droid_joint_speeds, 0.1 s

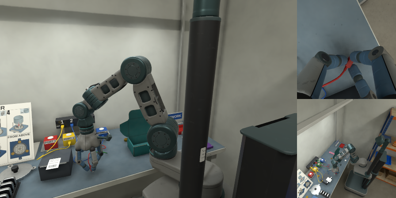R joints -25 -24 16 118 -5 50 -47, 403 326 42, -9 -2 -100, -17 98 0, 10, tips 0 -11 157, 22 0 157, 0 19 160, -131 0 131. Torso joints 570. Base. Camera -309 400 543, 86 -44 -27, -45 -89 0

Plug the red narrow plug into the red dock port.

[0.00, 0.00, -0.01, 0.00, 0.00, 0.01, 0.00, 0.95, 0.000, 0.000, 0.000, 0.000, 0.000, 0.000, 0.000, 0.000, 0.000, 0.000, 0.000, 0.000, 0.000, 0.000, 0.000, 0.00]
